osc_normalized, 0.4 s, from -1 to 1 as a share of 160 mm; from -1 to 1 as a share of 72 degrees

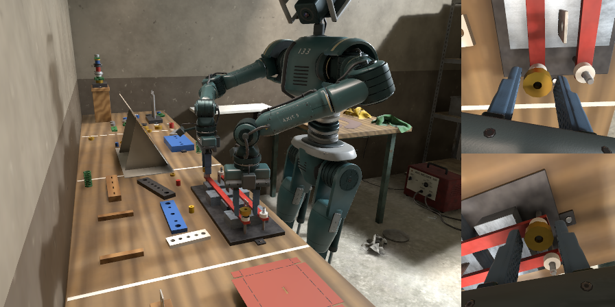R 462 36 932, -1 0 -100, -10 -99 0, 37. L 460 372 931, -1 -1 -100, -97 25 0, 37. Base. Camera 792 1128 1344, -34 -89 -30, -94 35 1

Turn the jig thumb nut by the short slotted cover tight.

[0.002, 0.000, 0.004, 0.003, -0.005, 0.638, 0.32, 0.003, -0.001, 0.004, 0.005, -0.004, 0.662, 0.32, 0.000, 0.000, 0.000]
